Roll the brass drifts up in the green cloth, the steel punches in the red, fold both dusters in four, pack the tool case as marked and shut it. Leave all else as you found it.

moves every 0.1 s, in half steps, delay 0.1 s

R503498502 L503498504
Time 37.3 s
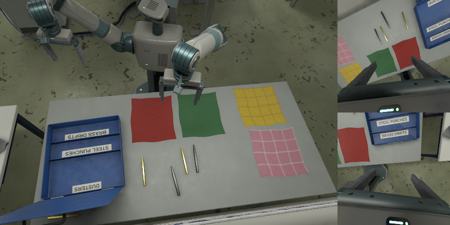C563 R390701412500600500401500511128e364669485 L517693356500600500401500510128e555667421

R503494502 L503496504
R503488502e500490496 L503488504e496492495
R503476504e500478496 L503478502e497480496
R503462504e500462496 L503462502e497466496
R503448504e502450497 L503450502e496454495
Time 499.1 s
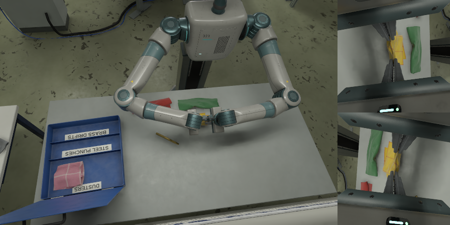C563 R544779368511592539512537408003e458720374 L566779370487593535488463592004e653721379

R507522467 L507520467503500499500
R506522469502500501500 L506520469503500499500
R504520468 L506520469
R504520468502500501500 L506522469502500501500
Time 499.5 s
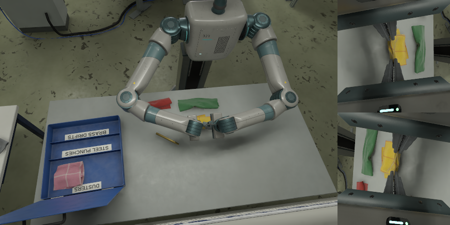C563 R545783362511591540512538408003e461722373 L566782365487592537488462592004e651722379

R504520468502500501500 L507522467502500501500
R506522469503500499500 L507522467
R506522469 L506522469503500499500e480500495
R506522469503500499500 L506520469503500499500e477504496
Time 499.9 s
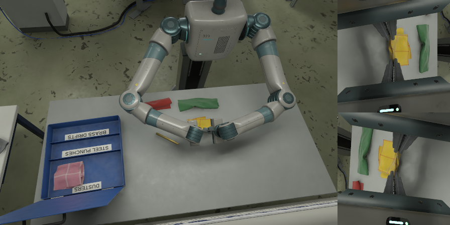C563 R545786357511591541512540409003e464723372 L567786359487591538489460591004e649723378

R506520469 L506520469e475502495
R504520468502500501500 L506520469502500501500
R506520469502500501500 L506522469502500501500
R506518473 L506518473
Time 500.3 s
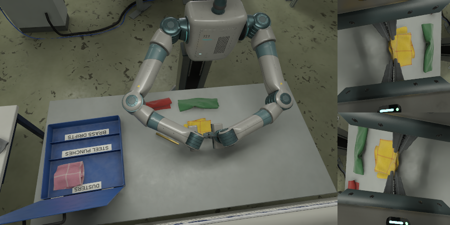C563 R546790352511590542512541410003e467725371 L568789354487591539489459591004e646724378

R505514480502500501500 L505514480
hold
L503502495500500500500
L503500499
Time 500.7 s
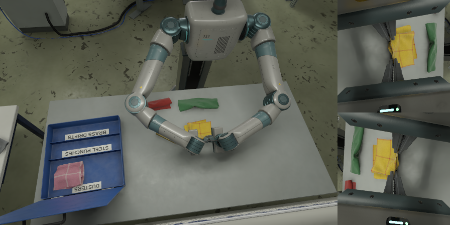C563 R546792349511590543512542410003e470725370 L568791351487591540489459590004e644724378

hold
hold
R502496501500500500510 L502496501500500500510
R501494498500500500524 L502492501500500500524
R502488497 L502488497
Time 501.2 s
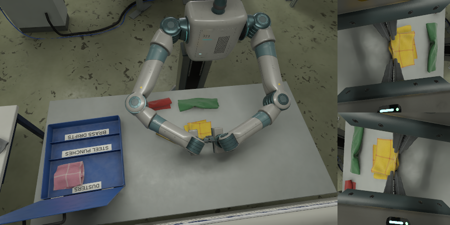C563 R546792349511590543512542410026e470725370 L568791351486591540489459590026e644724378

R502484492500500500503 L502484492
R503478486497500501500 L503480486498500499500
R505476478496500500500 L505476480496500500504
R507468472491500500500 L506468473491500500500
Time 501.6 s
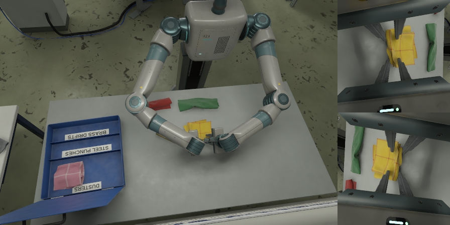C563 R546790348511590543512542410030e471724369 L568789349487591540488459590032e643723377

R505460471487500499503 L507462472488500500500
R504448472480500498500e495464493 L506450473482500499500
R501440478475502500500e480458498 L507440479476498498500
R491436488474506501500e469456503 L509438491475490495500
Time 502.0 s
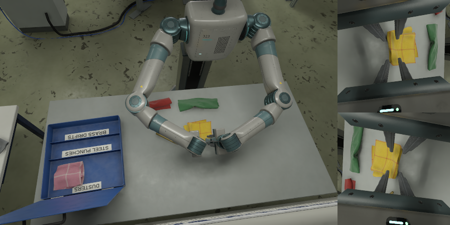C563 R547784343511592536512535407033e470719368 L569784345487593534488465593032e645718376

R479440500475510504500e461460508 L514442503476480494503
R465448513478516506500e450466516 L517454514480470491500
R453458522482520508500e442472522 L522464522485462489500
R446464527485524510500e440474526 L524470527489458487500e542470507
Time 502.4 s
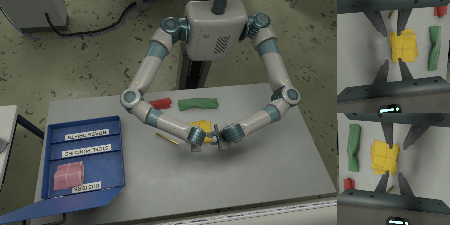C563 R544775342511597523506523403033e462713371 L571775345488597520478477595035e652712377

R442468530485526510500 L526472531489454487500
R441468531487526511500 L525474532489454487500
R440468533485526510500 L530474533489452487500
R440468533487526511500 L529476534491452488500
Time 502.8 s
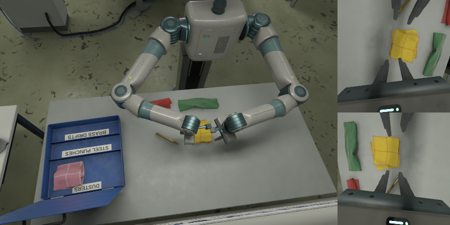C563 R535771346508599514492515401033e452709375 L574771349491599511455486588035e658708378

R440468533485526510500 L528476532491452488500
R440470533487526511500 L524478534491454488500
R442470534487526511500 L522482535491454488500
R444472535488526509500 L516486537491452488500
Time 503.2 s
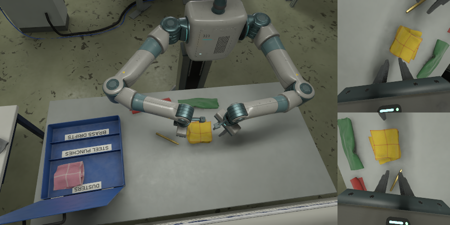C563 R525766351504600506478506403033e444706381 L578768353495600504434494574035e662705379

R447476537491526509500 L512490536492452489500
R453482538494526506500 L505496537496452491500
R458486538498526503500 L500500537498452492500
R461490540499526502500 L496506539498450495500
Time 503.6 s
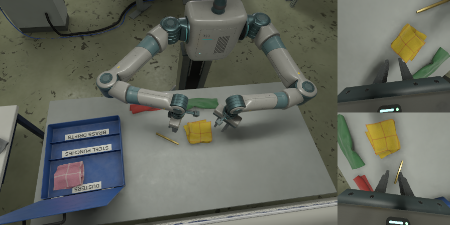C563 R517763356501600500465500406033e437704386 L580767359500600500417500556035e662703379

R463490541500528500500 L492510539498450495500e489504496
R462492543500528500500 L489512540499450497500e482502495
R462492543502528501500 L487514539500450496500e481504494
R462492543502528501500 L487514539499450497500e478510495
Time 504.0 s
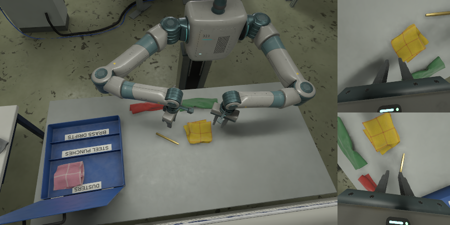C563 R511762362501600499451500413033e431704392 L578769364503600499405503532035e660703378

R463492541502528501500 L487514539500450496500
R465492542500528500500 L487516541497450496500
R466492541500526500500 L487514541497452496500
R471494536500522500500 L488512534499458497500
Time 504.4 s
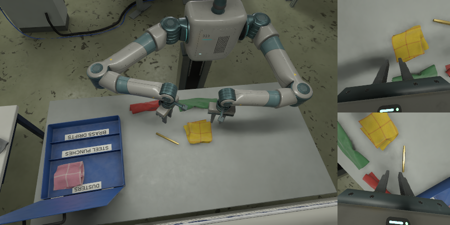C563 R506761368500600500439500421033e426703398 L576771370505600500400505506035e657705377

R477494529500518500500 L490508526499468497500
R487496520 L495506518501480498500
hold
L502500505500494500500
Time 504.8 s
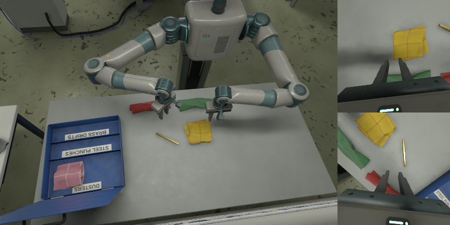C563 R502760372501600500432500427033e423702402 L574773374507600501401507489035e655707377

hold
R501498503
hold
L501502503
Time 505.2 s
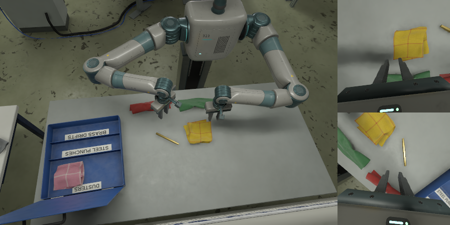C563 R502760372501600500432500427033e422702402 L574773374507600501401507488035e655707377

L498514503500502504500
L495534504499504511500
L491558504496506519500
L488576505496508523500
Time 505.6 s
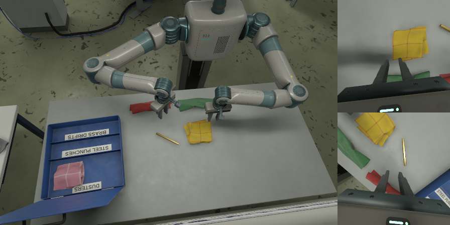C563 R501760372501600500432500427033e422702402 L574777374503600500401503489035e656710378

L487582507495508525500
L487578507496508523500
L492564507
L495550504
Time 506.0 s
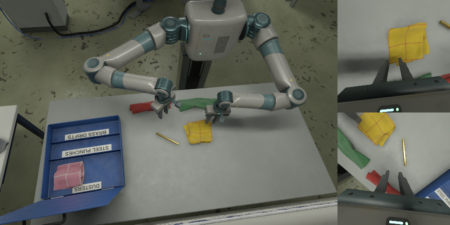C563 R502760372500600500432500427033e422702402 L572789374491600499401491493035e662721382

L498534503
L501524503
L501514503
hold
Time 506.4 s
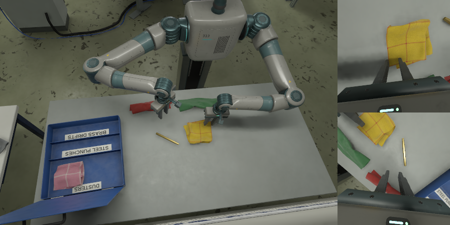C563 R501760372501600500432500427033e422702402 L571794375490599499401490494035e663725383

L502502501
hold
hold
hold
L502502501500500500497
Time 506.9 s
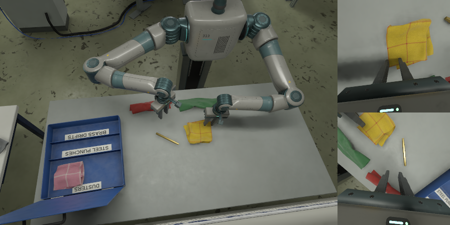C563 R502760372501600500432500427033e422702402 L571794375490599498401490494035e663725383

L501506503500500500509
L501506503
L501508503
hold
L501504503500500500495
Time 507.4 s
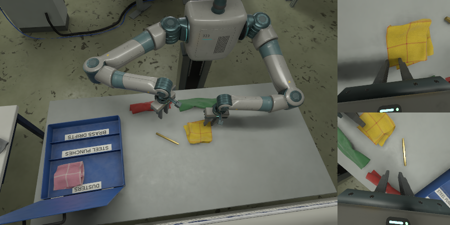C563 R502760373500600500432500427033e422702402 L571794374490599498401490494034e662725383

L499504502
L496504503501500503490
L495502502
L494502503499500502496
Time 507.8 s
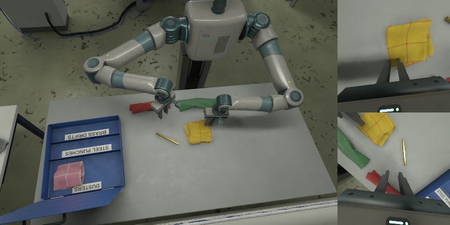C563 R502760372500600500432500427033e422702402 L571795374490600499401490494022e662725383

L492502502
L492502502500500500494
L492502502
L492502502500500500494
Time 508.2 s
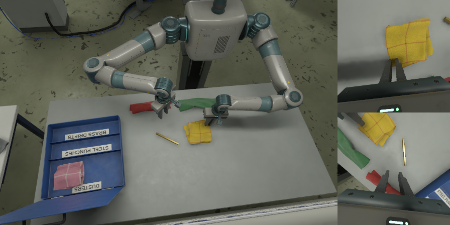C563 R502760372501600500432500427033e422702402 L570795374490599499401490493013e661725382

L488502500499500502494
L490502501499500502495
L492502502
L496502503
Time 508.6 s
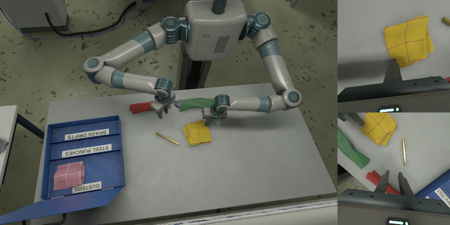C563 R502760372500600500432500427033e422702402 L568795374490599498401490494000e660726382

hold
hold
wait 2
L501502503502500501513
L507502504
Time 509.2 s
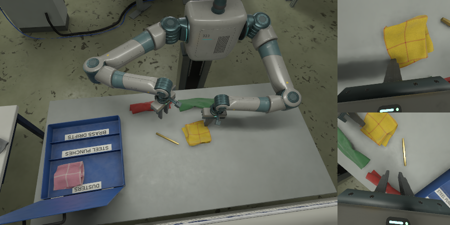C563 R502760372501600500432500427033e422702402 L568795374489599498401489494006e659726382

L513502505503500499516
L518502505
L519502504501500498510
L519502504500500500500
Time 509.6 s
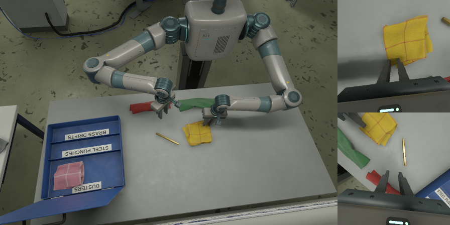C563 R501760373501600500432500427033e422702402 L569794374490599499401490494031e661726382

L516504504500500500509
L516502504
L515504506500500500509
L518502505
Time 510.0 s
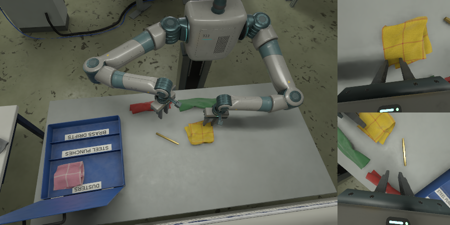C563 R501760373501600500432500427033e422702402 L571794374490599499401490494049e662725383

L516504504
L513504505
hold
hold
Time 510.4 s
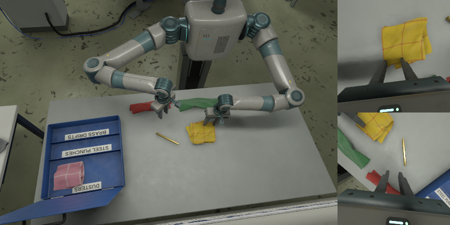C563 R502760372501600500432500427033e422702402 L573794375490600499401490494049e664725383

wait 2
L503498502
L503492502
L503484502
L503476502499504502497
L503472502500516500500
